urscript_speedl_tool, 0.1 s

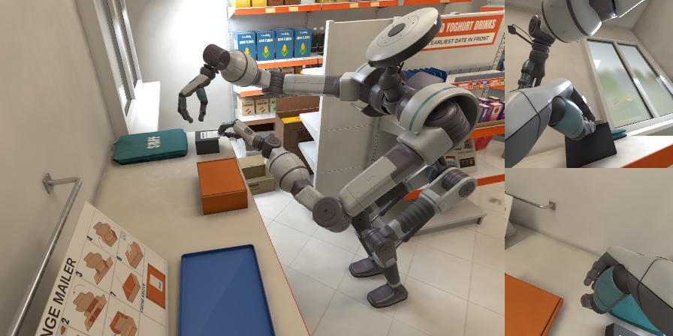R -245 462 1169, 6 97 -24, -98 1 -22, 20, tips 22 38 153, 30 78 155, 6 78 154. L -157 627 1381, -82 34 45, 42 91 6, 0, tips 22 -49 153, 30 -66 154, 5 -71 155. Base. Camera 1509, -2 52 86, 100 3 0

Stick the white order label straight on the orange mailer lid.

speedl(in_tool([0.000, 0.000, 0.000, 0.00, 0.00, 0.00]), a=5) # right
rq_move(212) # right
set_thumb([0.000, 0.000, 0.000]) # right
set_index([0.000, 0.000, 0.000]) # right
set_middle([0.000, 0.000, 0.000]) # right
speedl(in_tool([0.000, 0.000, 0.000, 0.00, 0.00, 0.00]), a=5) # left
rq_move(254) # left
set_thumb([0.006, -0.041, -0.029]) # left
set_index([-0.005, 0.031, -0.019]) # left
set_middle([0.000, 0.019, -0.008]) # left
set_base([0.000, 0.000, 0.00])
